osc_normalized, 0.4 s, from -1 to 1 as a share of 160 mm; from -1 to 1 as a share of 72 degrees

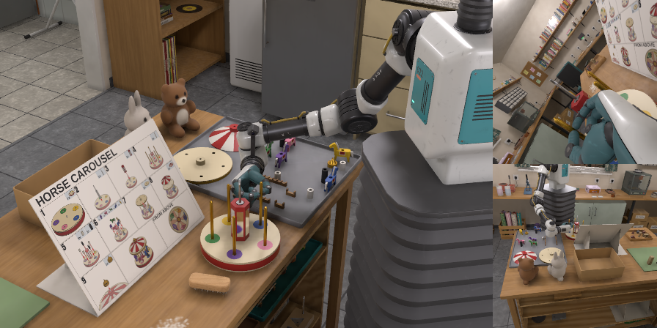R 345 -224 923, -42 91 0, 91 42 -1, 0, tips 18 36 106, 19 54 108, 6 44 65, -10 42 58, -22 41 53. Base. Camera 570 1076 1860, -12 -84 -54, -99 14 0

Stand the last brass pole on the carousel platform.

[0.008, 0.006, -0.109, 0.000, -0.007, -0.007, 1.00, 0.000, 0.000, 0.000, 0.000, 0.000, 0.000, 0.000, 0.000, 0.000, 0.000, 0.000, 0.000, 0.000, 0.000, 0.000, 0.000, 0.000, 0.000]
